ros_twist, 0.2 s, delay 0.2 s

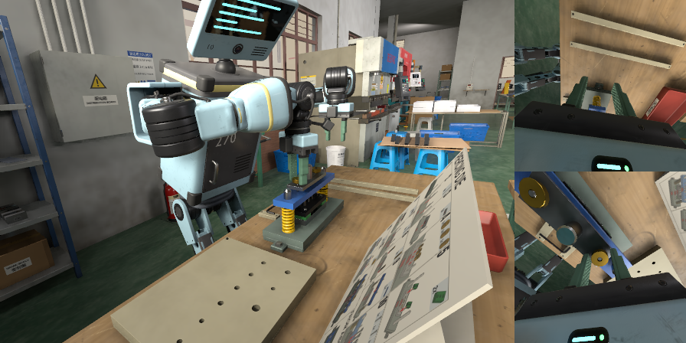R 426 -94 160, 0 0 -100, 92 -40 0, 36. L 373 243 212, 1 0 -100, 100 7 1, 45. Base. Camera 784 -653 377, -64 71 -28, 75 66 -6

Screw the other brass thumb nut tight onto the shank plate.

right_twist: {linear: {x: 0.000, y: 0.000, z: 0.000}, angular: {x: 0.00, y: 0.00, z: -1.92}}
right_gripper: {position: 0.000}
left_twist: {linear: {x: 0.000, y: 0.000, z: 0.000}, angular: {x: 0.00, y: 0.00, z: 0.00}}
left_gripper: {position: 0.045}
cmd_vel: {linear: {x: 0.000, y: 0.000}, angular: {z: 0.00}}
